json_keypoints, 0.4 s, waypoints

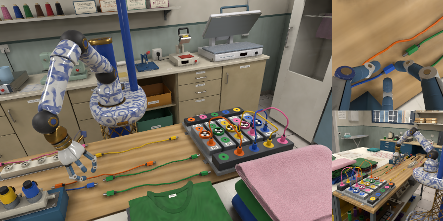R 547 -128 60, -1 25 -97, 87 49 12, 30, tips 0 -23 147, 20 12 147, -20 11 147. Base. Camera 1168 50 612, -85 21 -48, 28 96 -7
{"arm": {"points": [548.2, -157.2, 176.1, 525.5, -139.7, 56.9, 568.7, -115.5, 62.7], "thumb": [0.0, -23.1, 146.9], "index": [19.8, 11.6, 146.7], "middle": [-19.7, 11.3, 146.7]}, "base": [0.0, 0.0, 0.000]}

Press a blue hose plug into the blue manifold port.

{"arm": {"points": [547.9, -156.9, 165.3, 525.6, -139.8, 45.9, 569.0, -115.5, 51.8], "thumb": [0.0, -23.3, 147.1], "index": [19.9, 11.6, 147.1], "middle": [-20.0, 11.4, 146.8]}, "base": [0.0, 0.1, 0.000]}
